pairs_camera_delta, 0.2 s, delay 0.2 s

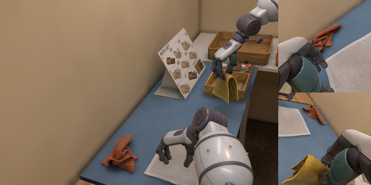R 401 -81 1421, 8 87 49, -97 18 -15, 5, tips 20 41 153, 30 66 155, 6 67 154. L 141 251 1113, 6 86 51, 88 19 -43, 52, tips 21 -22 153, 30 -94 155, 6 -95 154. Camera 1693, -8 -86 -50

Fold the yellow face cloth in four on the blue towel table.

R: position x=+2 y=+3 z=+5 rotation rx=+0.0 ry=-0.4 rz=-0.3 grip=-5 thumb thumb_x=+4 thumb_y=+25 thumb_z=-9 index index_x=-1 index_y=-16 index_z=-7 middle middle_x=+0 middle_y=-7 middle_z=-4 | L: position x=+0 y=+0 z=+0 rotation rx=-0.1 ry=+0.0 rz=+0.0 grip=+1 thumb thumb_x=+0 thumb_y=+0 thumb_z=+0 index index_x=+0 index_y=+0 index_z=+0 middle middle_x=+0 middle_y=+1 middle_z=+0
